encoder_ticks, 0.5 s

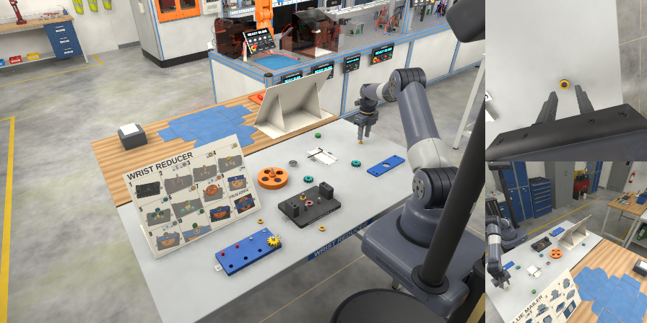R joints 31 63 49 0 69 -31, 586 -312 42, -1 0 -100, 1 -100 0, 36. Torso joints 526. Base. Camera -291 805 834, 74 -38 -56, -51 -86 -8
2395,2760,2602,2045,2833,1697,36,526,0,0,2048

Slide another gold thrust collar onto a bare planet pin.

2390,2795,2589,2044,2810,1703,36,526,0,0,2048
